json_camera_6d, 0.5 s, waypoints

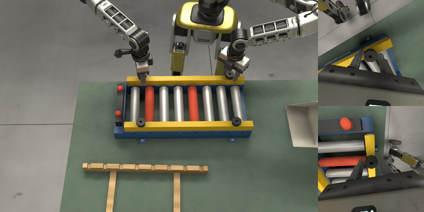R -69 -124 1375, 1 54 84, -18 -83 53, 44. L 291 -126 1371, 1 54 84, 76 54 -36, 44. Base. Camera 1204, -1 -54 -84
{"right": {"position": [-0.069, -0.124, 1.375], "rotation": [-0.984, 0.154, -0.084, -0.175, -0.828, 0.533], "gripper": 0.044}, "left": {"position": [0.291, -0.126, 1.371], "rotation": [0.648, -0.645, 0.405, 0.761, 0.540, -0.359], "gripper": 0.044}, "base": [0.000, 0.000, 0.000]}

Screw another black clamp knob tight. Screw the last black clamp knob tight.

{"right": {"position": [-0.069, -0.124, 1.375], "rotation": [-0.245, 0.814, -0.526, -0.969, -0.201, 0.141], "gripper": 0.045}, "left": {"position": [0.290, -0.127, 1.371], "rotation": [-0.410, -0.764, 0.498, 0.912, -0.350, 0.214], "gripper": 0.044}, "base": [0.000, 0.000, 0.000]}
